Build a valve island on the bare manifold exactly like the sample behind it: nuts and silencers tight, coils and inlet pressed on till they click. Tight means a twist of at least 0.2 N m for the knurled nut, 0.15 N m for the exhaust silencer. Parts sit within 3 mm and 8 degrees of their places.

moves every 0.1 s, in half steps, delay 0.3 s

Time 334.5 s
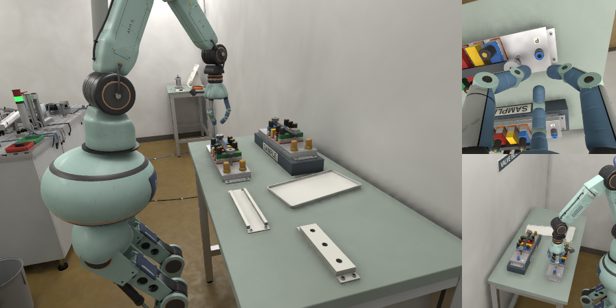C521 R482569522499600499546502589025t500479647i518510647m482510646e440444479

hold
hold
hold
hold
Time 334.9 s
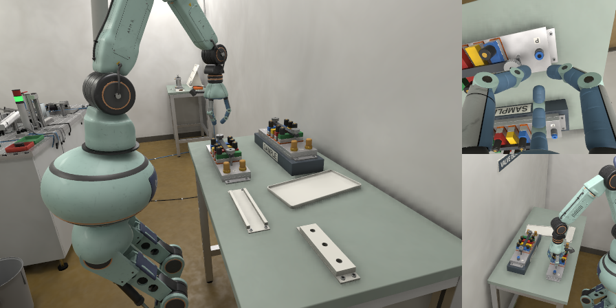C521 R482569522499600499546502589025t500479647i518510647m482510646e440444479

done
